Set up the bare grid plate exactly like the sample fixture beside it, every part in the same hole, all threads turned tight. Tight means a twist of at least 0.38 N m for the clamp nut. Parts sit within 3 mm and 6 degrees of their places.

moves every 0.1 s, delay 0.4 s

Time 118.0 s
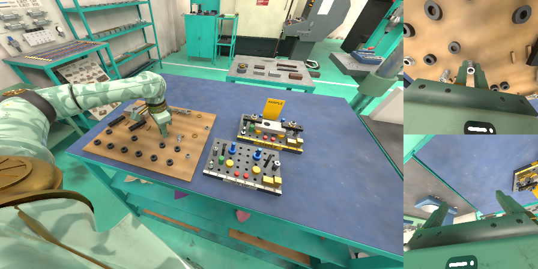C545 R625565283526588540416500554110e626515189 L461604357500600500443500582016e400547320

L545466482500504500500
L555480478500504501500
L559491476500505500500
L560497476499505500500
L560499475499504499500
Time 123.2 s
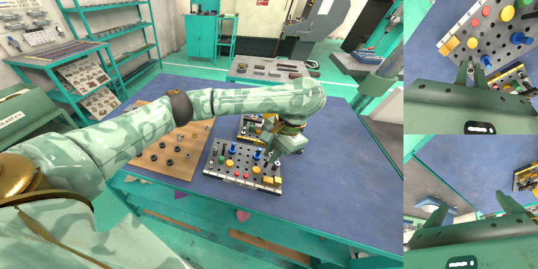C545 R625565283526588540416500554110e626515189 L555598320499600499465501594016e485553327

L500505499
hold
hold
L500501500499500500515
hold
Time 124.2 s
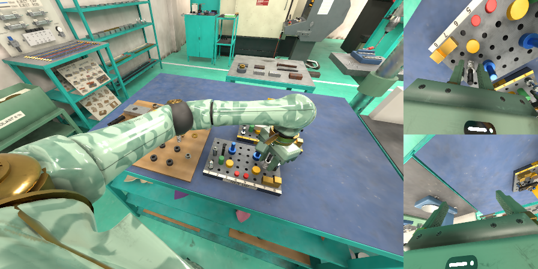C545 R625565283526588540416500554110e626515189 L555604320499600499465500594031e484557326

L499461500500501500500
L495453501e500469506
L477462506500502500500
L457476512500504500500
L444490516500505501500
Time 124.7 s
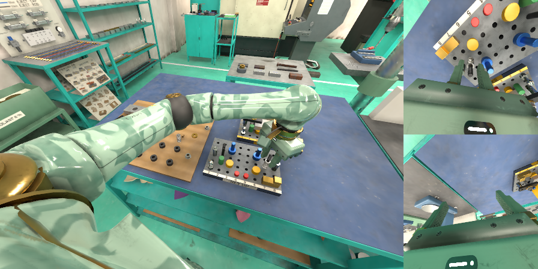C545 R625565283526588540416500554110e626515189 L555594319500600499466500594031e485550328

L438499517500505501500e441504515
L437504517499505501500e438509510
L436505518499505501500e436506505
L435505517499505501500e435506499
L436504517500505501500e436506492
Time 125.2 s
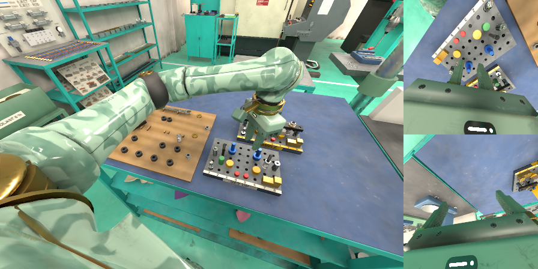C545 R625565283526588540416500554110e626516189 L532583326500600500472500596031e463544336

L436504517500505501500e436505486
L436504517500505501500
L436505518500504501500
L439507517499504501500
L453519512500504501500
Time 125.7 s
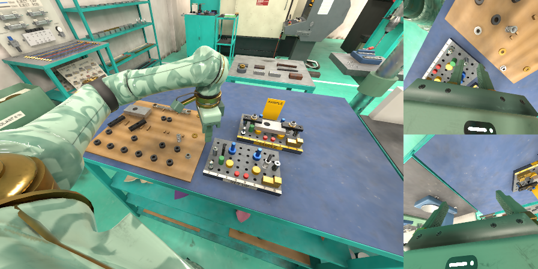C545 R625565283526588540416500554110e626516189 L498585336501600500482500598031e428548334

L470530507500504501500
L486529504
L495522502500501500500
L499512500
hold
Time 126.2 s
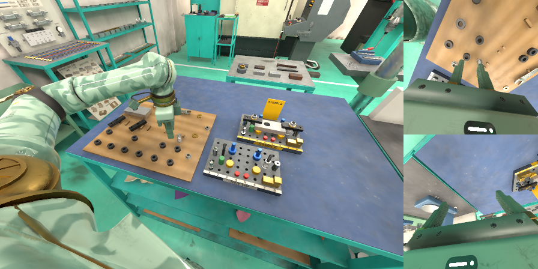C545 R625565283526588540416500554110e626516189 L471593343500600500490500600031e403548322

hold
hold
hold
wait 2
L504494504500495500500
L508490509500488500500
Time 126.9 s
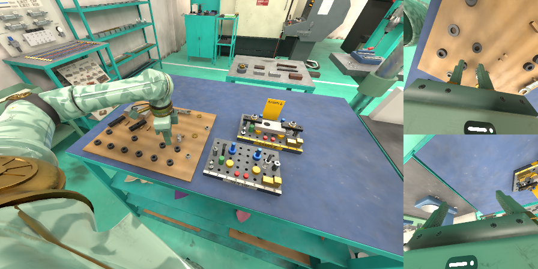C545 R625565283526588540416500554110e626516189 L470599344500600500491501600031e401549321

L513493516500480500500
L516499519500475500500
L513505515501480501500
L508508508501488500500
L503505503
L500501501500499500500
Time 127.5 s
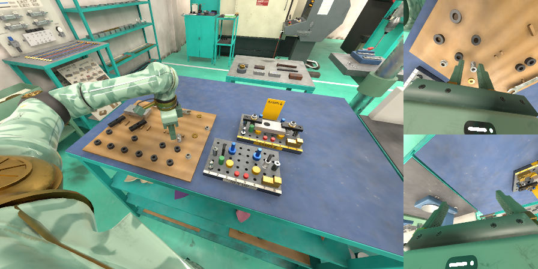C545 R625565283526588540416500554110e626516189 L475597350500600499464501593031e408550325

L500500500
hold
hold
hold
hold
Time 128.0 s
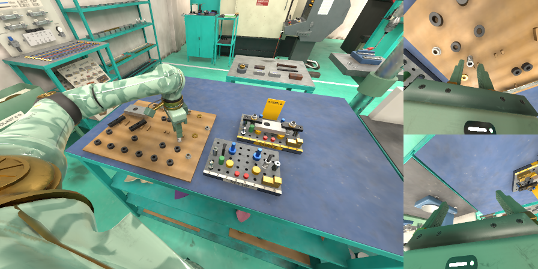C545 R625565283526588540416500554110e626516189 L477599353500600500454500589031e411552326

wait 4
L500504499
L500509498
L500512498
L500512499
L500510500
L500507500
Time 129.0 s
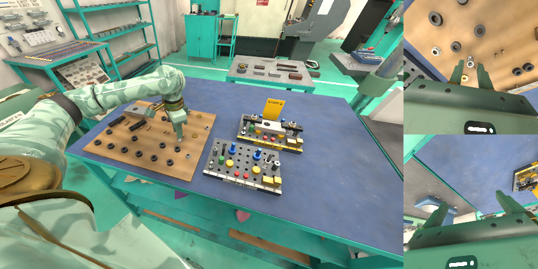C545 R625565283526588540416500554110e626516189 L477601352500600500454500589031e410553326

hold
hold
hold
L499500499501500500469
hold
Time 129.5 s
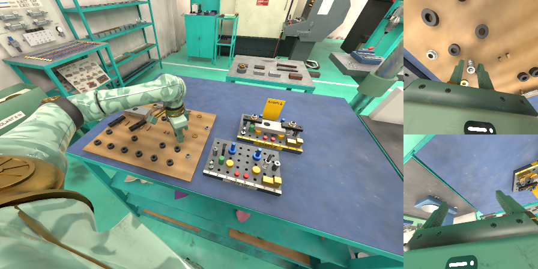C545 R625565283526588540416500554110e626516189 L477606352500600500454500589031e411555326

hold
L500499500
hold
hold
hold
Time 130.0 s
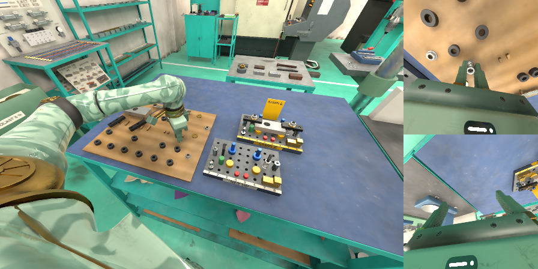C545 R625565283526588540416500554110e626516189 L477606352500600500454499589016e410555325

L500489499
L502476499
L506465497
L512459494
L522460489
L531466484
L539478480e535492516
L544488478e540496515
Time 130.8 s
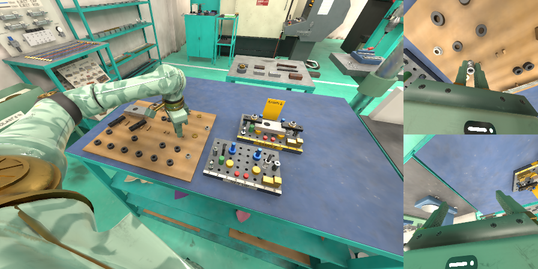C545 R625565283526588540416500554110e626516189 L479594351500600501454499589016e413549328

L546495477e543497513
L545499477e543499509
L543502477e542501506
L538504480e537502503
L528507486e527505501
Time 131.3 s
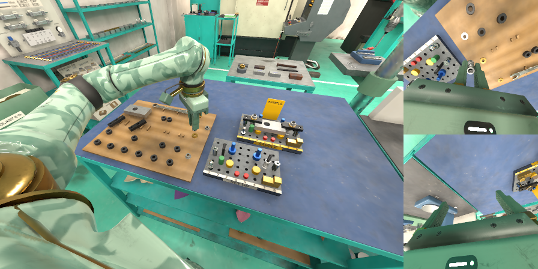C545 R625565283526588540416500554110e626515189 L499581341499600501454499589016e432544336

L516508492e516506499
L507506496e507505499
Le502502500
hold
hold
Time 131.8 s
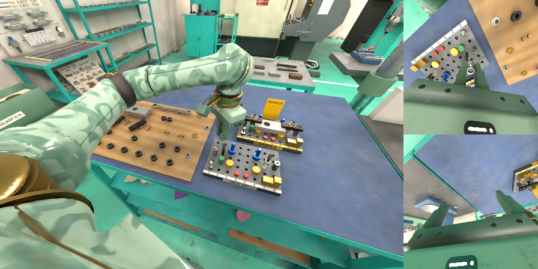C545 R625565283526588540416500554110e625515189 L518584331499600500454499589016e450545338

hold
hold
hold
L499501499
L499503499
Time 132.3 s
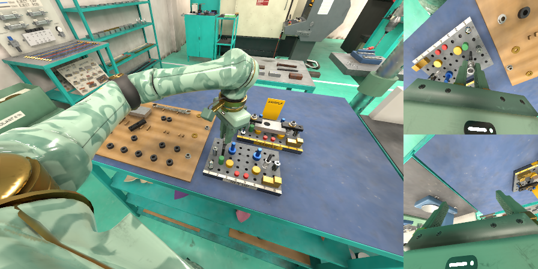C545 R625565283526588540416500554110e626515189 L520585331500600500454500589016e450546338

L499504500
L499504500
L500503499
L500503499
hold
hold
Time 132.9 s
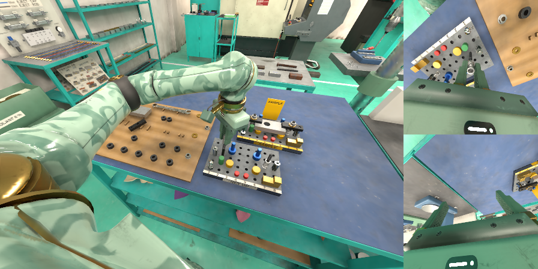C545 R625565283526588540416500554110e626515189 L519586331500600500454500589016e450547337

hold
L500502500500500501500
L500505500499500502500
L501507500499500503500
L501507500
L501507500500500501500
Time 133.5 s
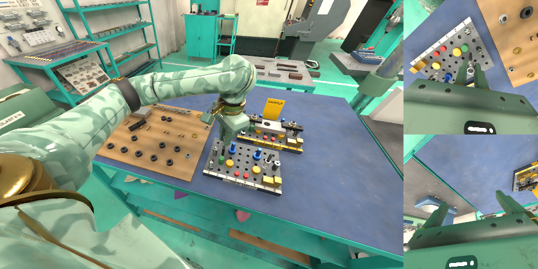C545 R625565283526588540416500554110e626515189 L519587331500600500454500589016e450548337

L501507500
L500507500501500498500
L500506500502500496500
hold
hold
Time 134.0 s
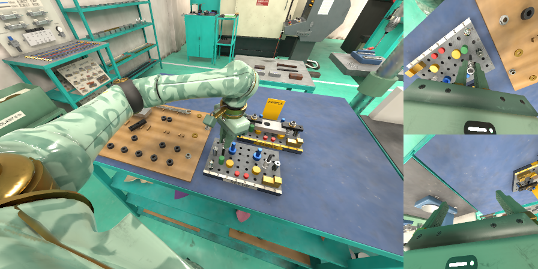C545 R625565283526588540416500554110e626515189 L520591331495600499454499589016e452549337

L500500500
hold
L500501500
L500506500
L500512500
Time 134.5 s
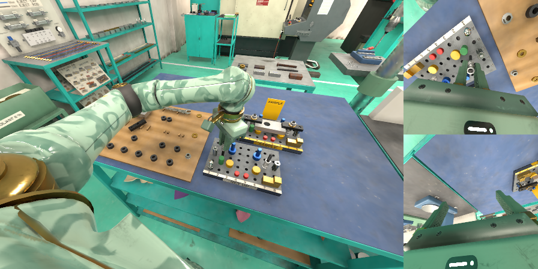C545 R625565283526588540416500554110e626515189 L519593331499600500454499589016e450551337

L500517500e498516496
L500520500500500499500e498519495
L500516500e498514496
L500511500e499509497
L500505500
hold
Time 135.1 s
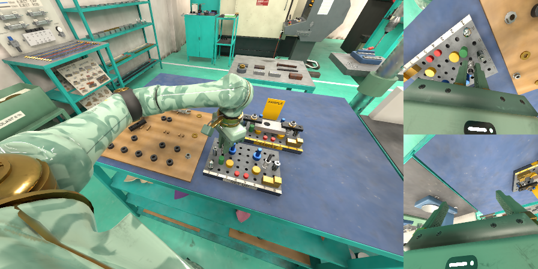C545 R625565283526588540416500554110e626516189 L519600331499600500454499589016e449558335

hold
L500501500500500500510
L500501500500500500506
hold
hold
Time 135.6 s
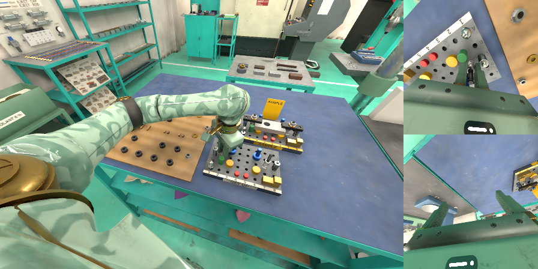C545 R625565283526588540416500554110e626515189 L519604331499600500454499589016e449560334

L499493499
L499483499
L500470500
L500459500
L493454503500503500500
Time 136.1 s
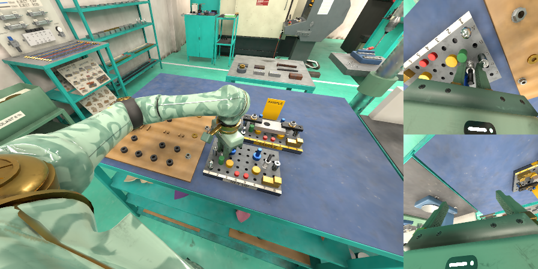C545 R625565283526588540416500554110e626515189 L519603331499600500454499589022e449559335

L482455511500507500500e487471504
L469468520500509500500e474484500
L457487529500510500500e461498496
L450501534500511501500e456508493
L449505536500511501500
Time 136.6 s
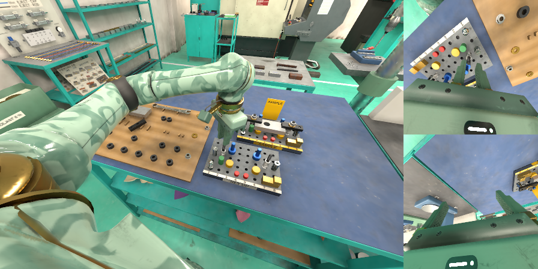C545 R625565283526588540416500554110e626515189 L516582333500600501458499591022e446544338

L448505536500510501500
L447505535500510500500
L448505535500510500500
L449505535500510501500
L449505535500510501500e478506487
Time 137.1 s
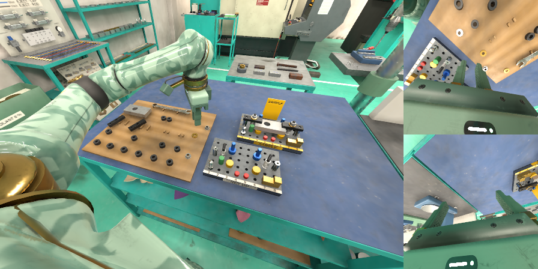C545 R625565283526588540416500554110e626515189 L490580351500600501477499597022e423546333

L448504535501510500500e482507488
L448505535501510500500
L448505535501510501500
L449505535501510501500
L449505535500510501500
